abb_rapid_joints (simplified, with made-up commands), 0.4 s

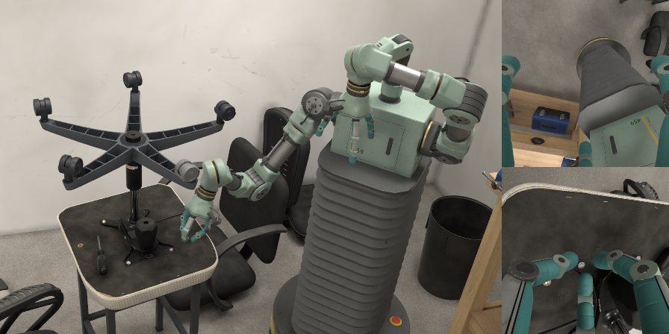R joints 17 22 15 111 70 -142 100, 474 -438 787, 35 -16 -92, 52 -79 33, 19, tips 0 -18 147, 15 9 146, -15 8 146. L joints 137 9 -93 81 -90 127 -60, 383 -8 1260, 0 0 -100, 0 -100 0, 142, tips 0 82 147, 71 -41 147, -71 -41 147. Torso joints 330. Camera 1857 393 2167, -75 -35 -56, -47 88 8
T_ROB_R: MoveAbsJ [17.1,22.3,14.9,111.0,70.1,-142.3,99.7], v10, fine, tool0;
T_ROB_R: g_MoveTo 19.2;
T_ROB_R: Set_thumb [0.0,-17.9,146.7];
T_ROB_R: Set_index [15.4,9.0,146.3];
T_ROB_R: Set_middle [-14.9,8.4,146.0];
T_ROB_L: MoveAbsJ [137.1,9.5,-92.7,81.0,-89.6,126.9,-59.7], v10, fine, tool0;
T_ROB_L: g_MoveTo 142.1;
T_ROB_L: Set_thumb [0.0,82.0,146.6];
T_ROB_L: Set_index [71.1,-41.0,146.5];
T_ROB_L: Set_middle [-71.1,-41.0,146.5];
Set_torso [330.2];

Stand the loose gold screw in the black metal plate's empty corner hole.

T_ROB_R: MoveAbsJ [15.8,36.7,8.2,98.6,95.5,-148.2,100.8], v150, fine, tool0;
T_ROB_R: g_MoveTo 20.3;
T_ROB_R: Set_thumb [0.0,-17.9,146.1];
T_ROB_R: Set_index [15.8,9.3,146.5];
T_ROB_R: Set_middle [-15.3,8.7,146.1];
T_ROB_L: MoveAbsJ [137.0,9.6,-92.6,81.2,-89.6,126.8,-59.5], v10, fine, tool0;
